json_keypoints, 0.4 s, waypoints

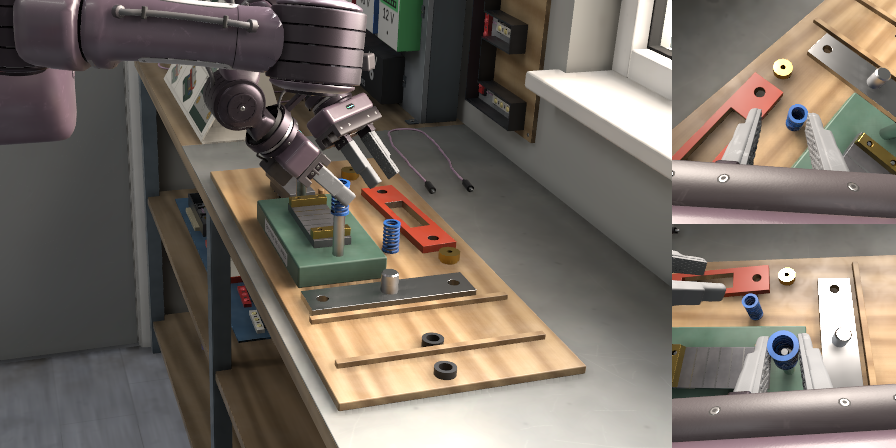R 480 -43 142, 71 7 -70, 9 -100 -1, 25. L 577 59 119, 44 -56 -70, -79 -62 1, 40. Base. Camera 60 -1318 698, 28 87 -41, 95 -30 3
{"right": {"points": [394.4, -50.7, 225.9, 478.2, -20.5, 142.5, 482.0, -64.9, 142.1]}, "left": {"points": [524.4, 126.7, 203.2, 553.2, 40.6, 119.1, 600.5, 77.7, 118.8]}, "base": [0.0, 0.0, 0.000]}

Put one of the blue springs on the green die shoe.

{"right": {"points": [394.8, -51.6, 187.5, 479.6, -33.3, 103.8, 481.3, -53.9, 103.7]}, "left": {"points": [524.8, 126.8, 202.8, 553.5, 40.7, 118.7, 600.8, 77.8, 118.3]}, "base": [-0.6, 0.2, 0.001]}
